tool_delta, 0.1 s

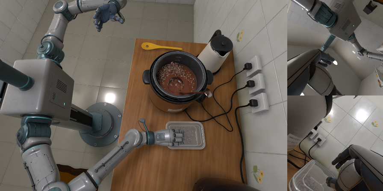R 153 734 51, 71 70 3, 70 -71 4, 33, tips 15 23 122, 21 73 124, 4 70 124, -13 72 120, -29 73 108. L -171 512 534, 39 -26 -88, 92 4 40, 93, tips 15 10 122, 22 -104 119, 4 -105 123, -13 -105 120, -28 -102 98. Camera 1754, -2 94 33, 100 2 0

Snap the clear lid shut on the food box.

R502472475486500500507t500498500i500503499m500505499r500503500l501504499 L501500501500500500500t500500500i500500500m500500500r500500500l500501500
